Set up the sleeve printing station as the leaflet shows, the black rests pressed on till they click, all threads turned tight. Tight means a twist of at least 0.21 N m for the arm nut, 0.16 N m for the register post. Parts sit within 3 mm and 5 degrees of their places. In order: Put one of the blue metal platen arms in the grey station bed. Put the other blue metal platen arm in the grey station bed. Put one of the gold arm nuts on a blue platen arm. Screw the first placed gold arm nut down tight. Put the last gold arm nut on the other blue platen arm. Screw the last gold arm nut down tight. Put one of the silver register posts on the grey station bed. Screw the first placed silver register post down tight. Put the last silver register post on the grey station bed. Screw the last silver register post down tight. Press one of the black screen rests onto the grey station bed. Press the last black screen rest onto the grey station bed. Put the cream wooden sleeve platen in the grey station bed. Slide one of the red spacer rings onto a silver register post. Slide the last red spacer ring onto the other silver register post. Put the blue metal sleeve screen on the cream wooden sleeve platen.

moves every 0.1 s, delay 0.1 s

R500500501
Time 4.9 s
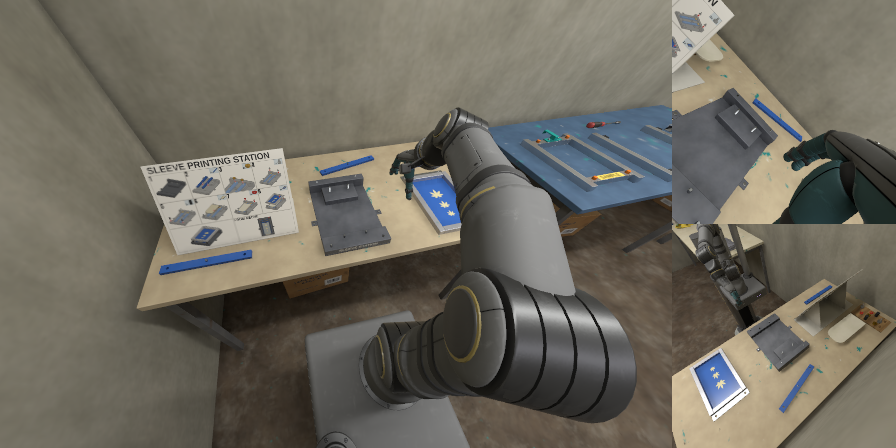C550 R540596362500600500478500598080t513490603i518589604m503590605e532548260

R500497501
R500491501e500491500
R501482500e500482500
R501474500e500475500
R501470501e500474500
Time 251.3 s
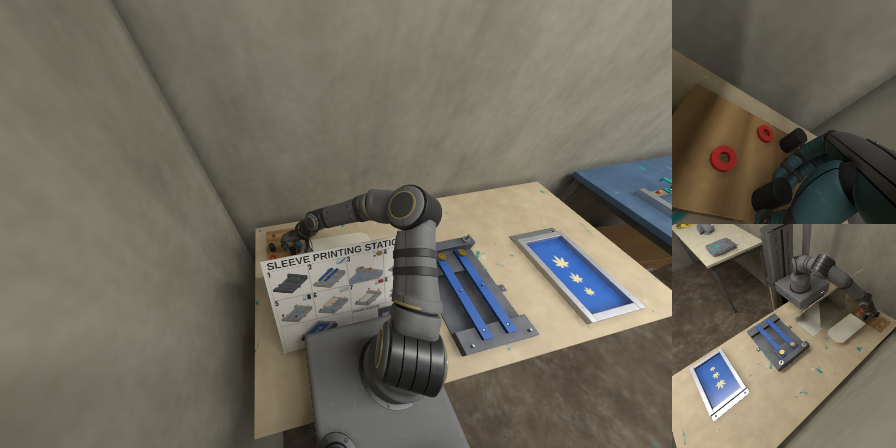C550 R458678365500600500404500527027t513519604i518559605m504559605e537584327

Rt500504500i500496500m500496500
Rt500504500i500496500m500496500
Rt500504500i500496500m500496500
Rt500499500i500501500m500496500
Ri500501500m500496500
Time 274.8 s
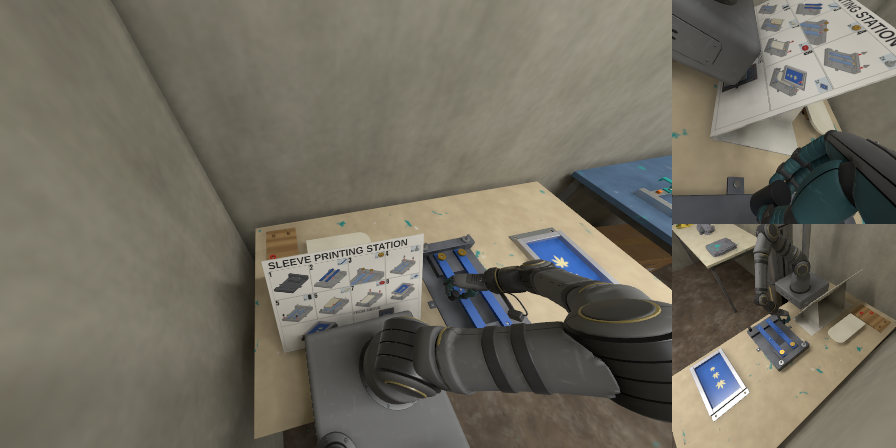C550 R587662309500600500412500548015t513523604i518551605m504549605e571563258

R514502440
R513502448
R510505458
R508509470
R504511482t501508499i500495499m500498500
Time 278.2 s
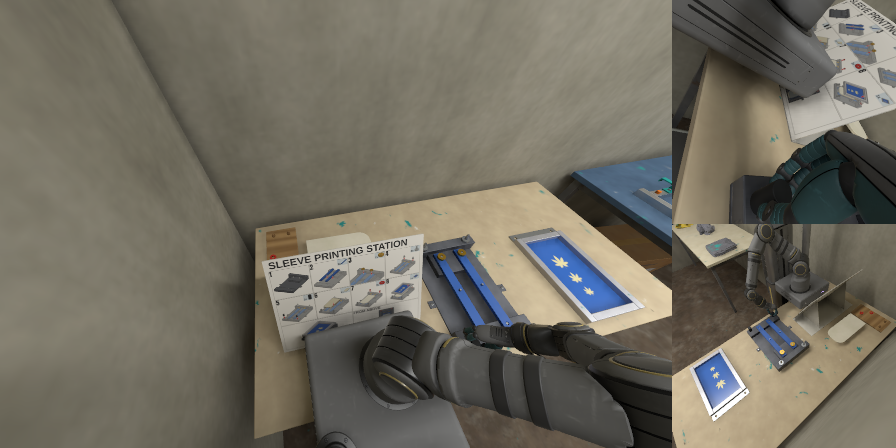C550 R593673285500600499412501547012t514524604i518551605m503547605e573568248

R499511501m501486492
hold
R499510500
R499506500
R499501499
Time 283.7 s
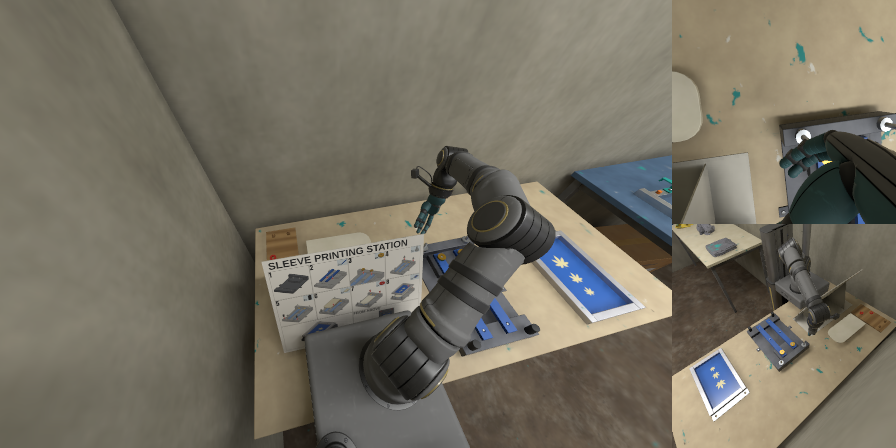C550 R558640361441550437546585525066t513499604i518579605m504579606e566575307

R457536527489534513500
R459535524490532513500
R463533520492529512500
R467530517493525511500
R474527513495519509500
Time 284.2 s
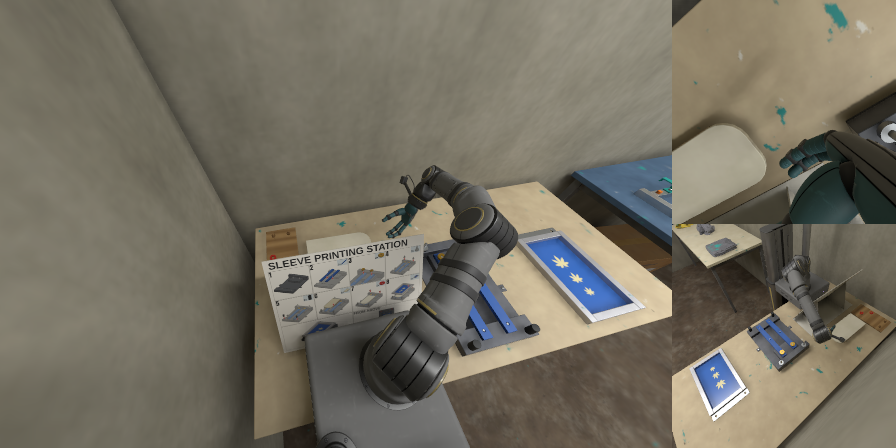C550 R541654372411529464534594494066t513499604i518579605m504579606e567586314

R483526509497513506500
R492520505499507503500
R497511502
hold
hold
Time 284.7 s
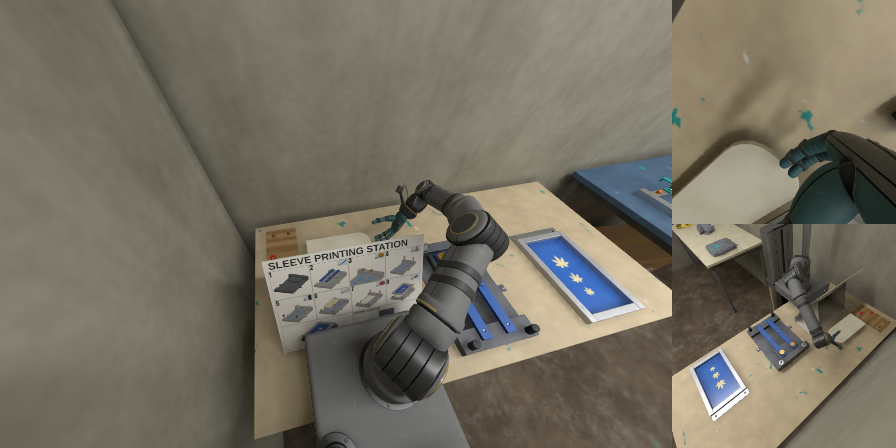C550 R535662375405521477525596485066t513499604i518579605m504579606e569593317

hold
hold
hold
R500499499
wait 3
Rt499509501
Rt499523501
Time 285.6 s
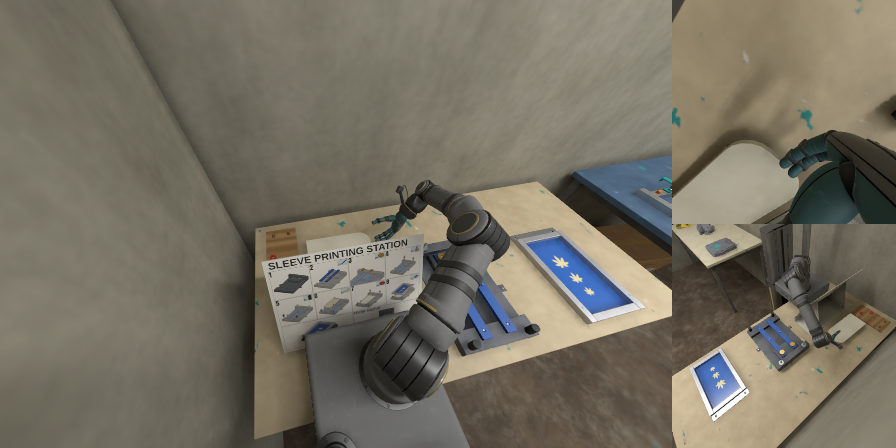C550 R535662375405521477525596486066t513499604i518579605m504579606e569592316

Rt499531500
Rt501532497
R500500500t503526496
Rt502516496
hold
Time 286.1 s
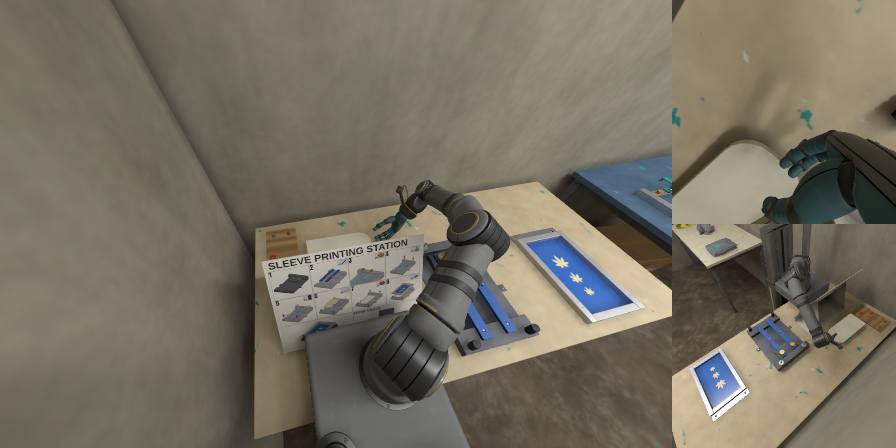C550 R535662375405521477525596486028t514537603i518579605m504579606e569592317

hold
hold
R502503498504501506500
R504507496508502511500
R504514496507502510500
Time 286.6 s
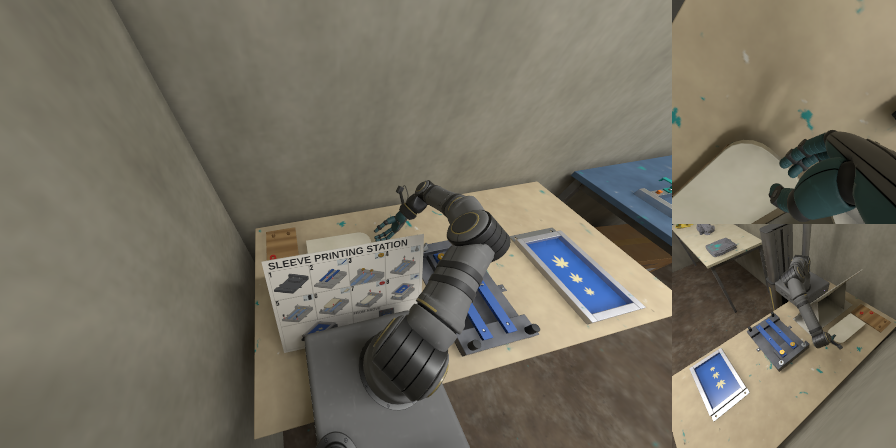C550 R535663375404518478521597488023t514543601i518579605m504579606e571594315

R502518498e510515496
R500522499
R500522500
R498516499
R494509499
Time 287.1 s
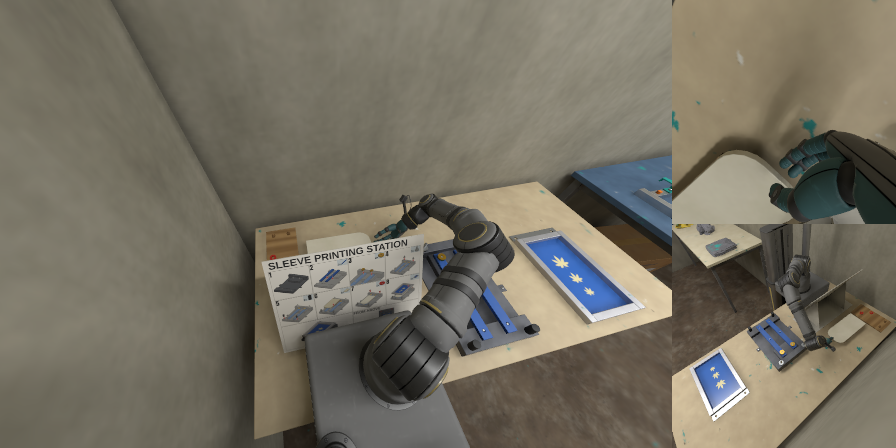C550 R536670374403513480514599492023t514543601i518579605m504579606e574599315

R489503498
R485501497
R482499497
R482499497
R484500497
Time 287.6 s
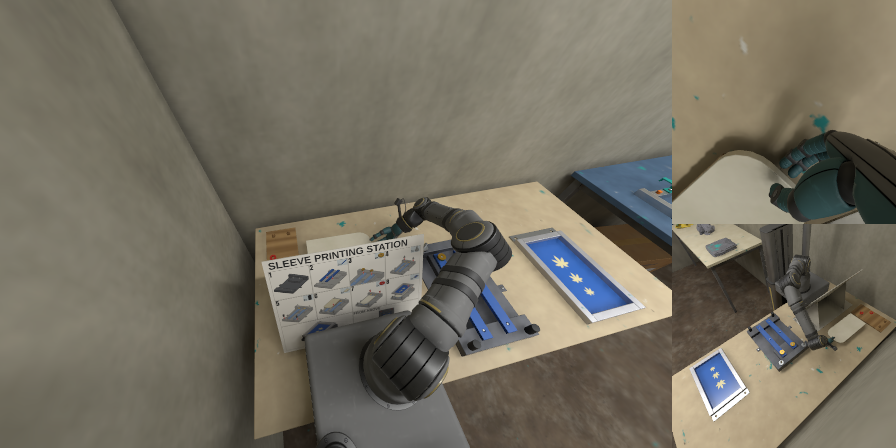C550 R530673373403513480515599492023t514543601i518579605m504579606e573598315

R487500497
R490500498
R493499499501500501500
R497497499503500503500
R500495498505500505500
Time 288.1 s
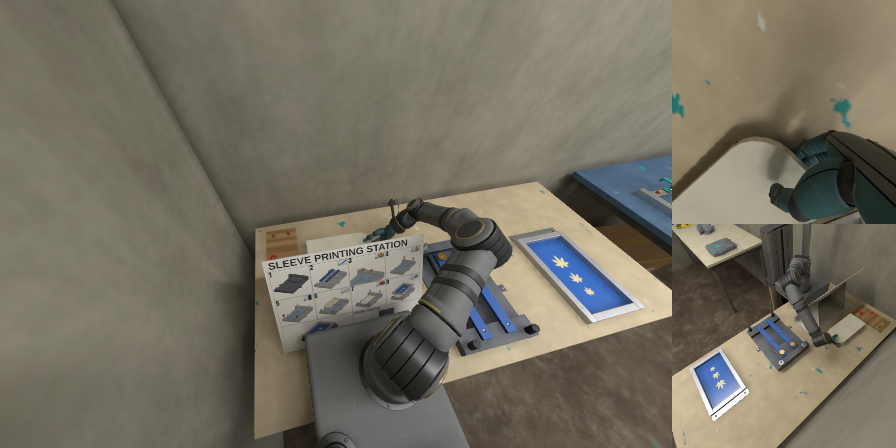C550 R525673372403512480514599493023t514543601i518579605m504579606e573597315

R502494498506500507500
R503494498506501507500
R502496499504501505500
hold
R500499500
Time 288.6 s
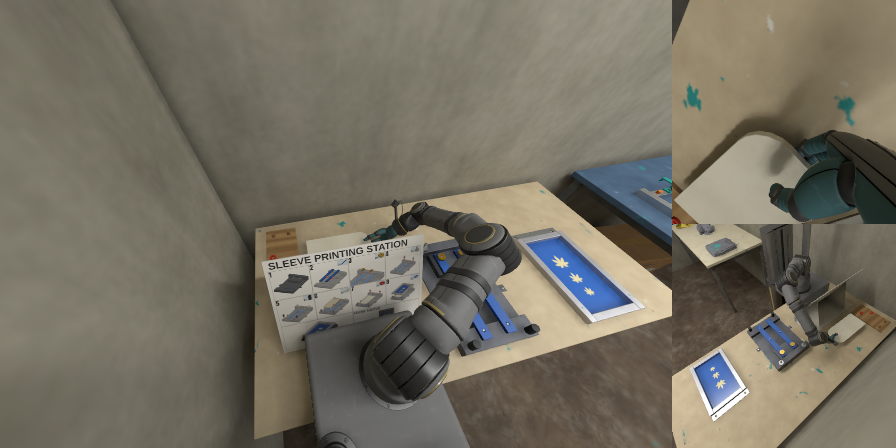C550 R526670371402506482506600501024t514543601i518579605m504579606e576598312

hold
hold
Rt505519486i500501500m500492500
Rt507527475i500499500
Rt507524475i500487500m500491499
Rt505515478m500489498
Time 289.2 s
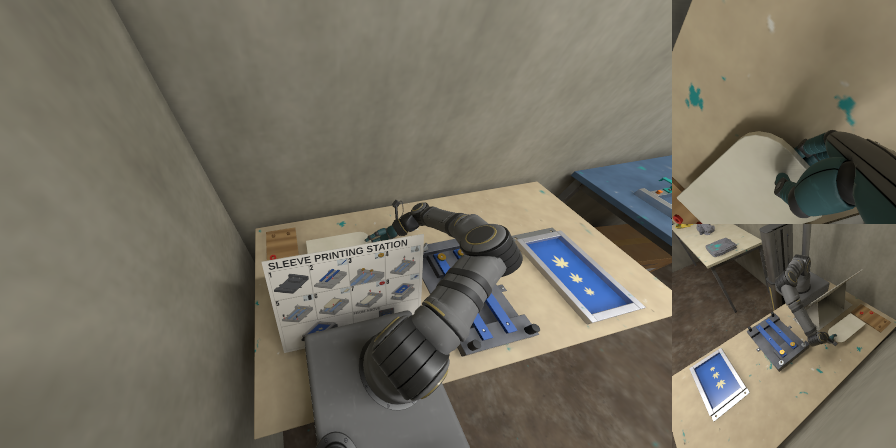C550 R526670371402505482505600501005t519560588i518579605m504577606e576598312

Rt506515470m500484497
Rt506517464
Rt500516467
Rt486512477i500492500m500494499
Ri500495500m500497500
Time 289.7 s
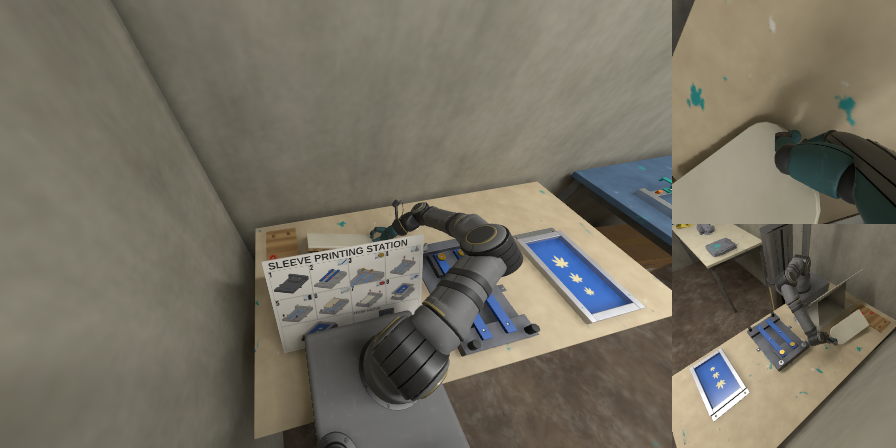C550 R526670371402505482505600501000t531576556i518569605m504563603e576598312

hold
Ri500498500m500497499
hold
hold
Rt496500497i500512500m500509500
Ri500520499m500519501
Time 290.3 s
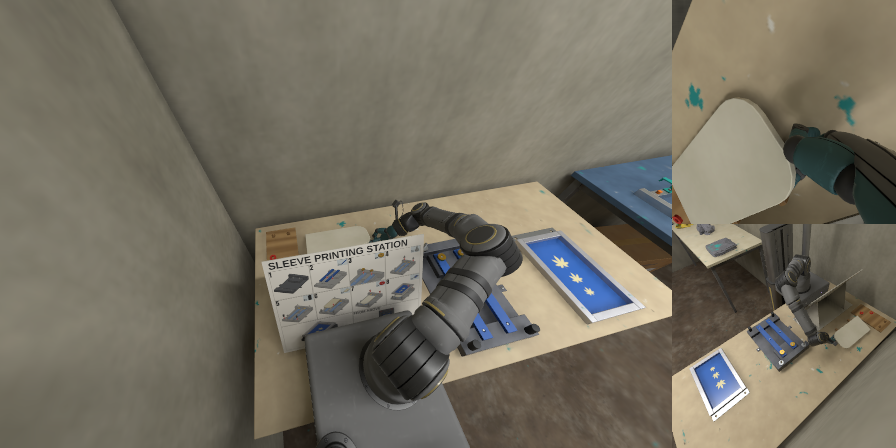C550 R526670371402505482505600501000t529578553i517567605m504563603e576598312

Ri500523497m501521501
Ri501511498m500519499
Ri501499500m500505500
Ri503491501m500497500
Rm500494501
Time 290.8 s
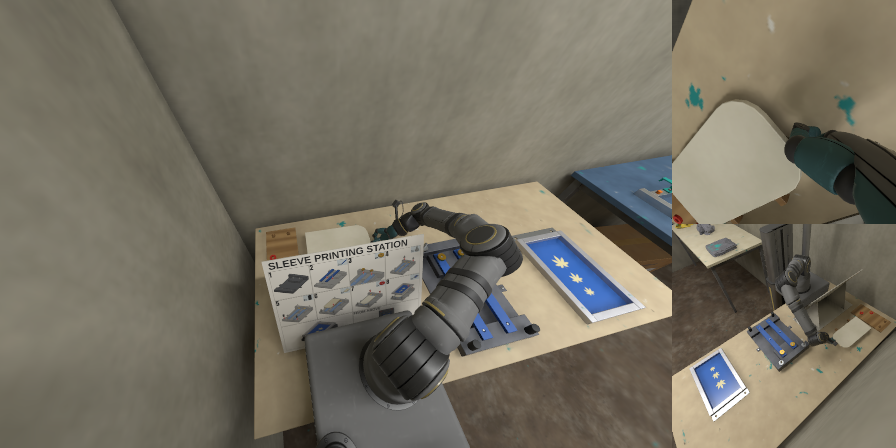C550 R526670371402505482505600501000t529579553i516584604m504586603e576598312

hold
Ri501501500
hold
Ri500503500
hold
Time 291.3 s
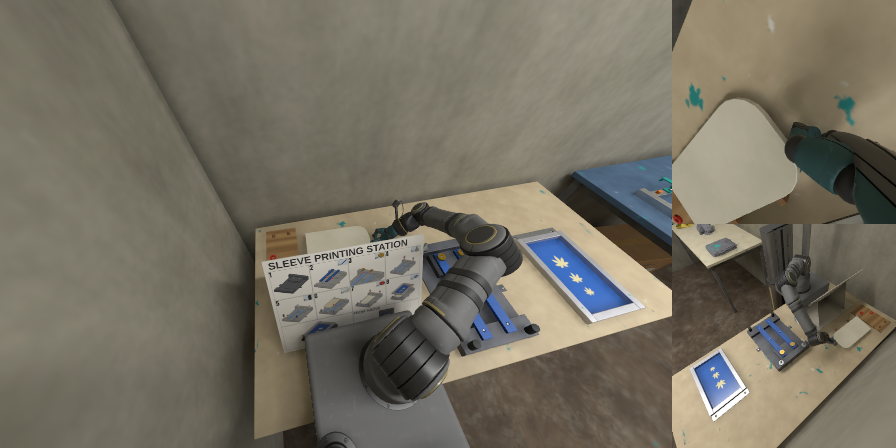C550 R526670371402505482505600501000t529578553i517576605m504580604e576598312

hold
R501500500
R507503502
R514505503
R520504505
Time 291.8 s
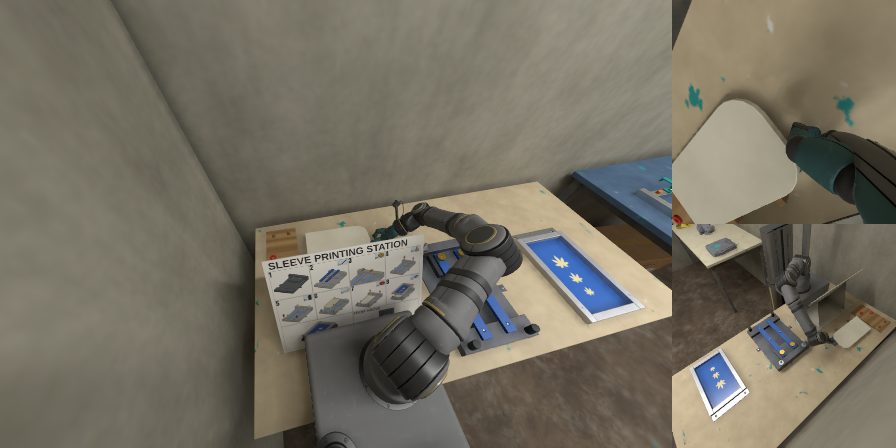C550 R527671371402505482505600501000t529578553i517578605m504580604e576598312

R522502506i502501500
R520500509499500499500i501501500m500499501
R515500513498500497500m499500501
R508500519496500496500
R501501522495500494500
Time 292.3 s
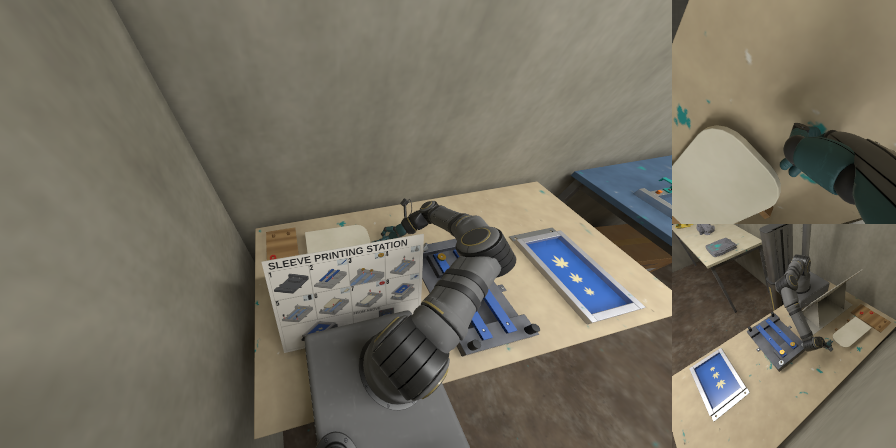C550 R536672376402507481507600499000t529578553i517578606m503580605e574603315

R497501522495500494500
R495500519496500495500
R496500513497500497500m501500500
hold
hold
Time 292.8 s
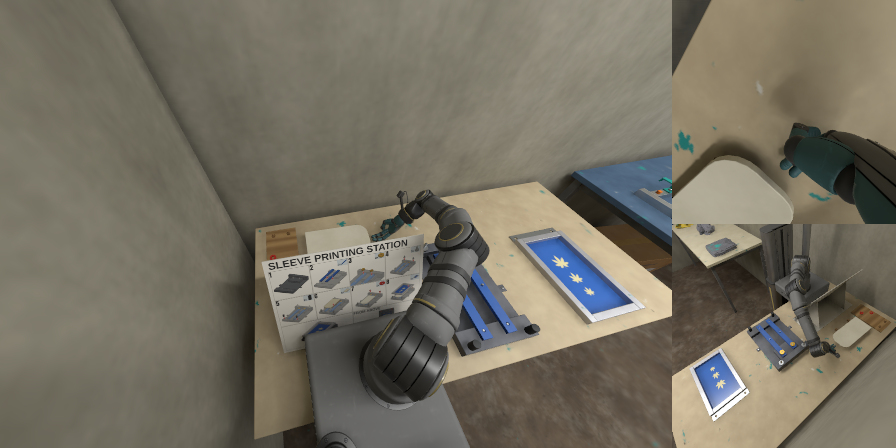C550 R535672384403513481514599493000t529578553i517578606m503580605e567607321

R500499500
hold
Rt496499500
Rt512488521
Rt523479529
Rt523478527
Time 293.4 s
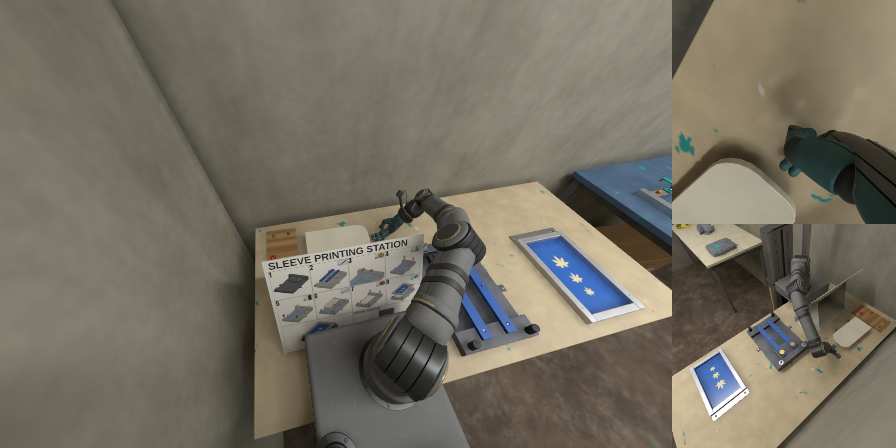C550 R535672384403513481514599493000t534575562i517577606m504580605e567607321

Rt516475520
Rt509476513
Rt505481509
hold
Rt502494503
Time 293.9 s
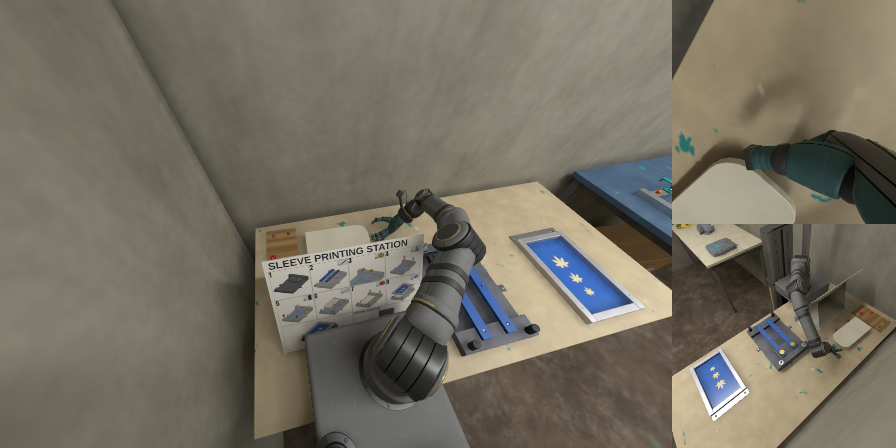C550 R535672384403513481514599493025t556541591i517578605m504580605e567607321

Rt502496502
Rt502497502
Rt502496501
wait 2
Rt481481511i500498500m500499500
Rt459477514i500488501m500493500
Rt456467509i500501500m500499500
Ri500503500
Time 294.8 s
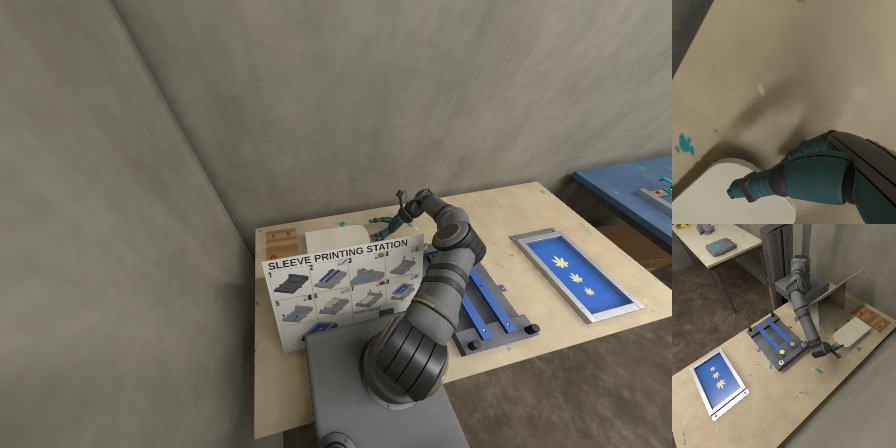C550 R535672384403513481514599493045t535517606i517573606m504576605e567607321

hold
Rt495495498
Rt499504500i500496500m500497500
Rt501524500i500483500m500491499
Rt500501500i500500499m500499500
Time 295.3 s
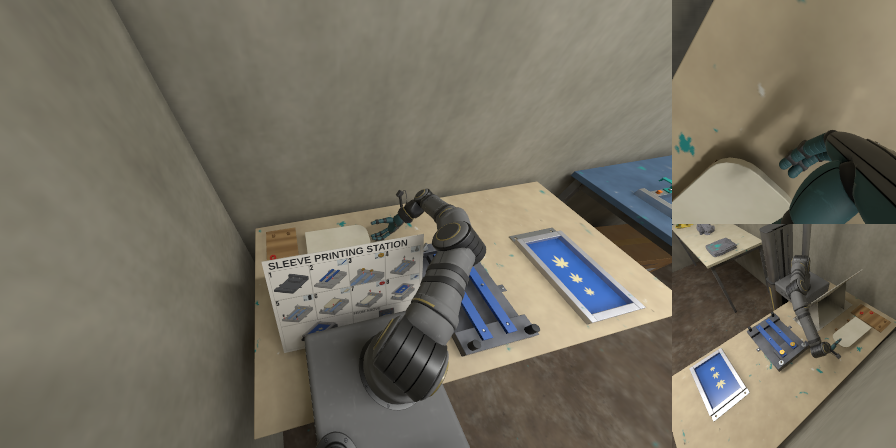C550 R535672384403513481514599493062t513502605i517576606m504577605e567607321

Rt500495499i500506499m500503500
hold
Ri500505500
hold
Rt500507500
Rt500520500
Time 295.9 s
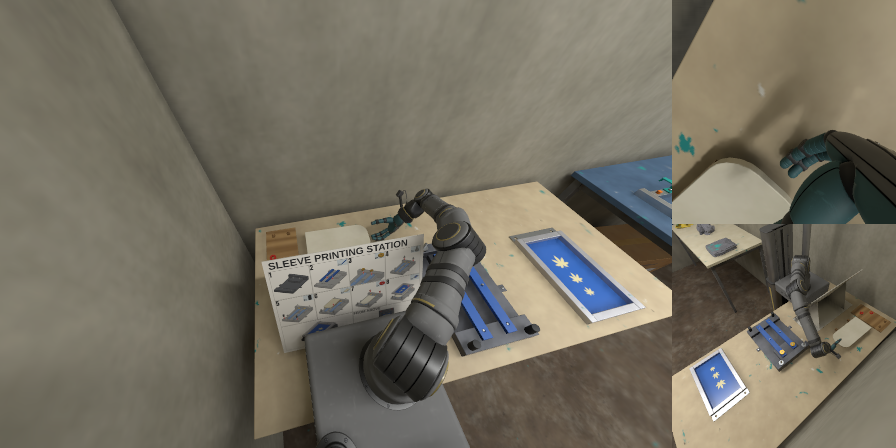C550 R535672384403513481514599493065t513501605i518579605m504578605e567607321

Rt500530500
Rt502535495
Rt503532492
hold
hold
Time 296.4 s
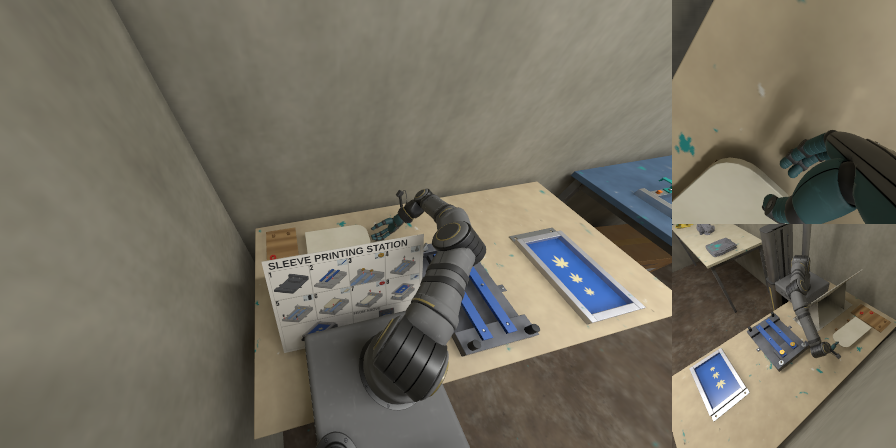C550 R535672384403513481514599493029t514537602i518579605m504578605e567607321

hold
hold
hold
R499501500
R497502500
R494502500
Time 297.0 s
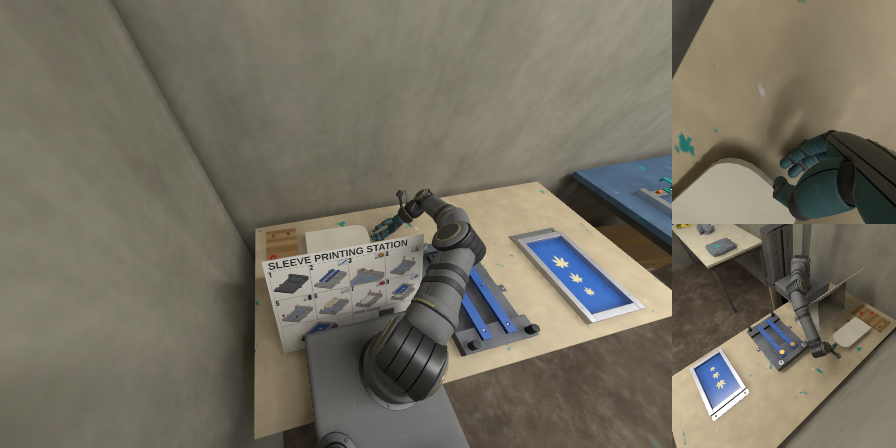C550 R534673384403513481514599493018t516548597i518579605m504578605e567607322

R491501500
R487500499e501498500
R484500499e502498498
R482500499e500497500
R482500499
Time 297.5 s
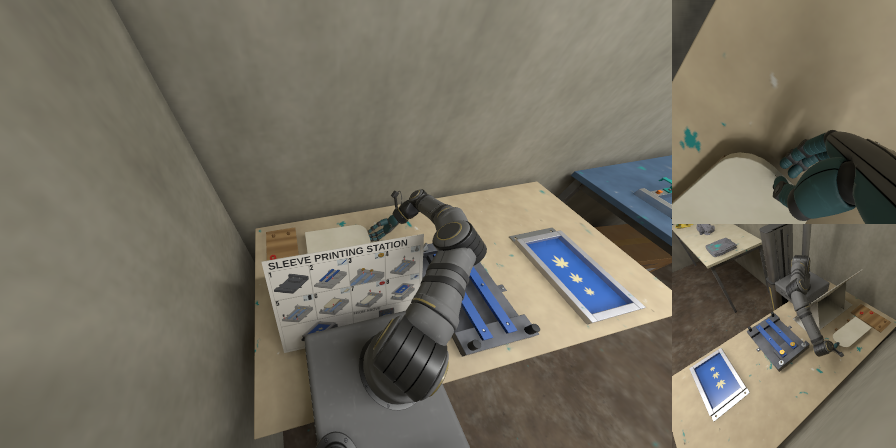C550 R529673384403513481514599493017t516548597i518579605m504578605e567606321

R483500499
R486500499
R490500499
R493500499
R497499499503500503500
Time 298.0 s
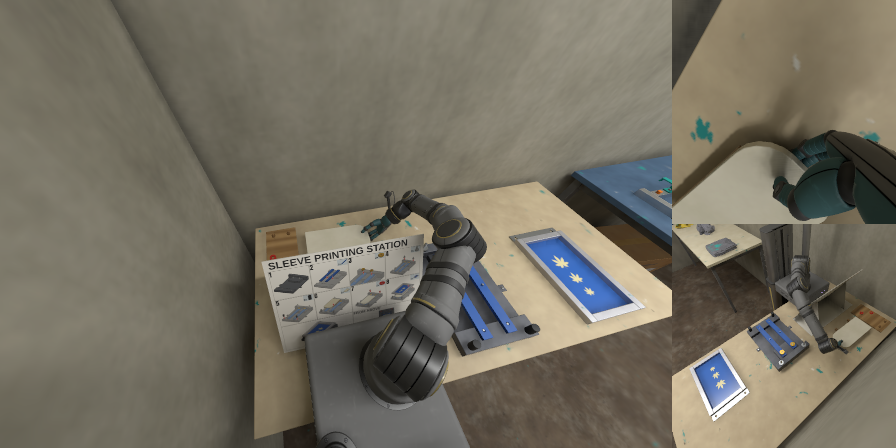C550 R523673383403513481515599493017t516548597i518579605m504578605e566604322

R500498498506500506500
R502498498507500507500
R503498498506500506500
hold
R501499500502501502500
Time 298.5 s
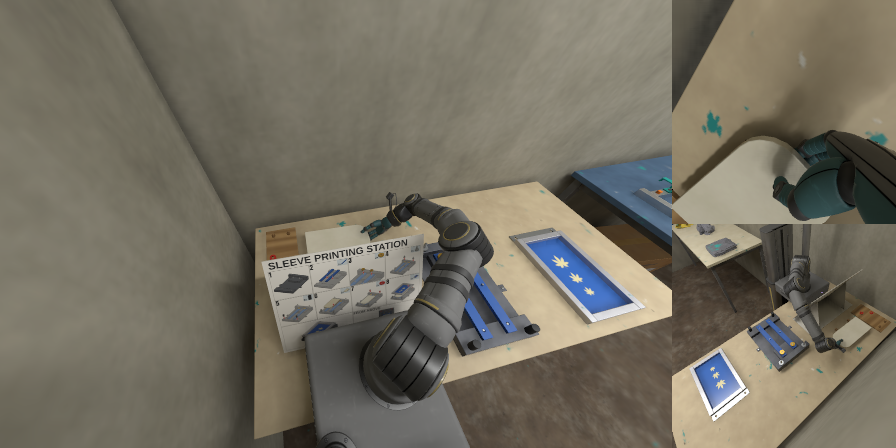C550 R523672382402507481507600501017t516548597i518579605m504578605e570605319

hold
R500500500500500501500
hold
hold
Rt501505497i500494500
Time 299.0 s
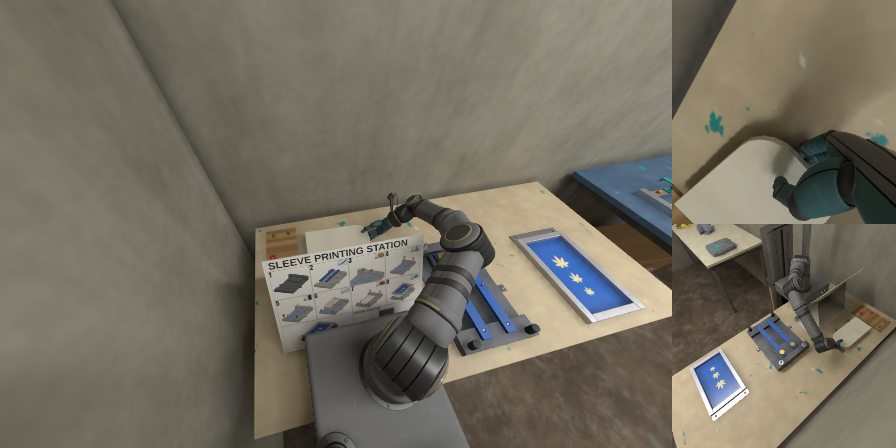C550 R523672382402506482506600501017t516548597i518579605m504578605e570605319

Ri500481500m500486500
hold
Ri500479498
Ri500478496
Rt502506496i500478495
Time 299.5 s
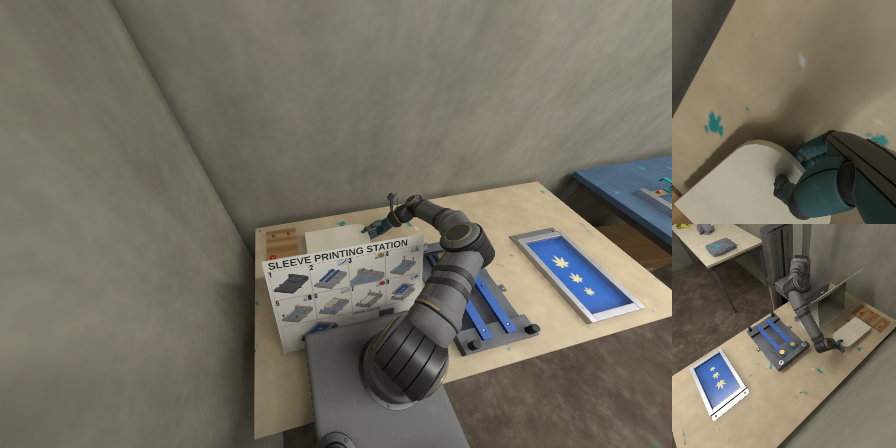C550 R523672382402506482506600501004t516549597i518566606m504567606e570605319

Rt502510493i500478494m500496499
Rt503515489i499478494m500495499
Rt502519486m500494499
Rt502523482m500494499
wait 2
Rt503521483i499493499m500495500
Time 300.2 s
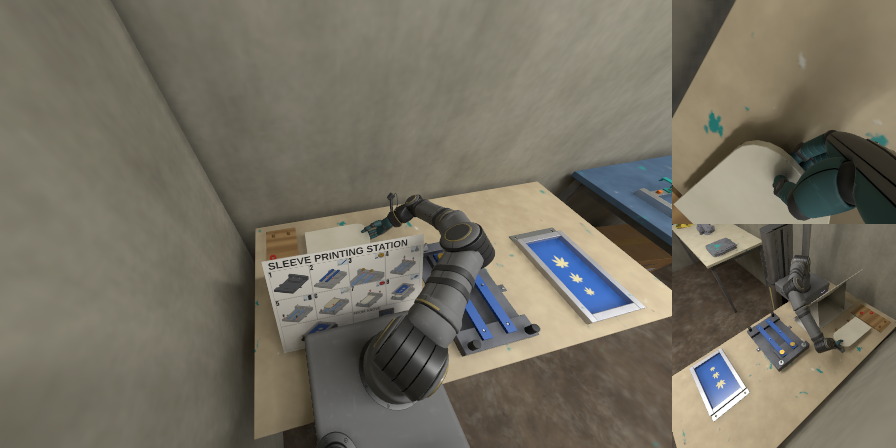C550 R523672382402506482506600501003t517550597i519565606m504566606e570605319

Ri499499499m500492499
Rt503519484i499497499
Rt502513489i499493499m500490498
R500499500t500510491
Rt500510492i500492500
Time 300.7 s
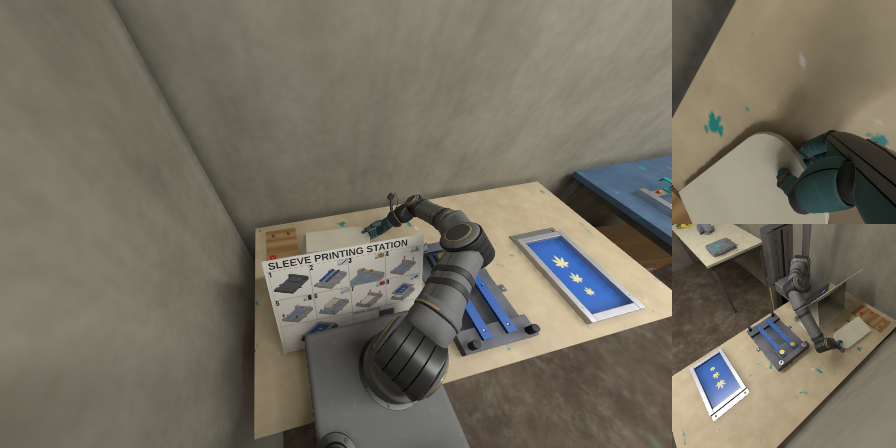C550 R523672382402506482506600501001t518556594i517572606m503568607e570605319

Ri500493500
hold
hold
Rt501509493i500495500
Rt501508494i499496500
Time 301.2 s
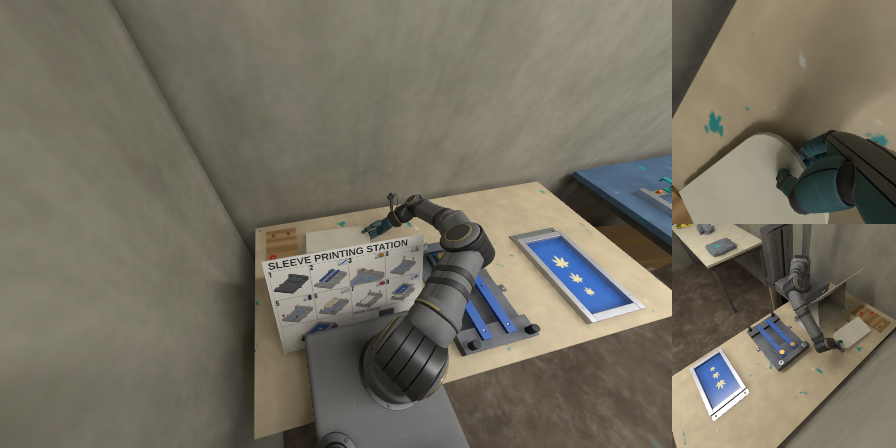C550 R523672382402506482506600501002t518555594i517572606m503568607e570605319

Rt501507495i499497500
Ri499498499
Rt500506495
Ri500499499
hold
